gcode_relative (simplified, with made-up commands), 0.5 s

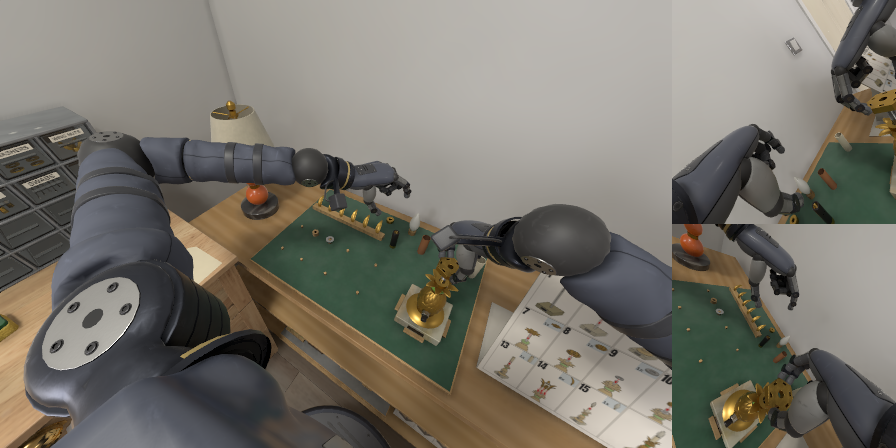R 458 46 232, 0 -1 -100, 82 58 0, 40, tips 15 19 124, 23 75 125, 7 75 125, -10 42 56, -22 41 51. L 536 222 246, 40 -29 -87, -70 50 -50, 42, tips 15 -8 125, 15 -85 125, 6 -44 74, -10 -40 66, -21 -39 59. Base. Camera 113 51 612, 55 44 -71, 63 -78 0

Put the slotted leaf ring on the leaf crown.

T1 G91 G1 X-0.2 Y-0.3 Z-10.7 A-0.3 B-0.2 C0.3 S25.7
T2 G91 G1 X0.0 Y0.0 Z0.0 A0.0 B0.0 C0.0 S41.1
